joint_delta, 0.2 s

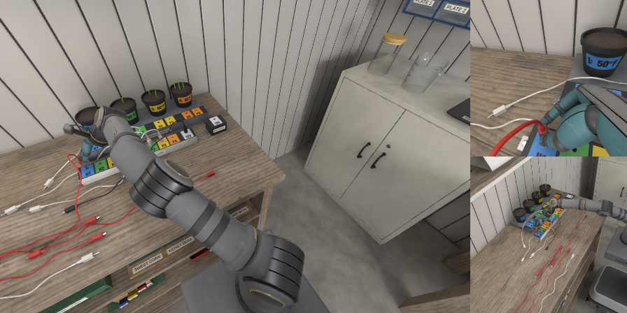R joints -39 55 -39 56 73 53 9, 621 324 66, -22 70 -68, 96 2 -29, 0, tips 3 30 104, 14 46 105, 5 38 53. Torso joints 481. Base. Head -30 49. Camera 7 120 571, 57 -34 -75, -51 -86 0

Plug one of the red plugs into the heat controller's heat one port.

R501498500502500501498500t506511497i501490497m500500500 B500500500
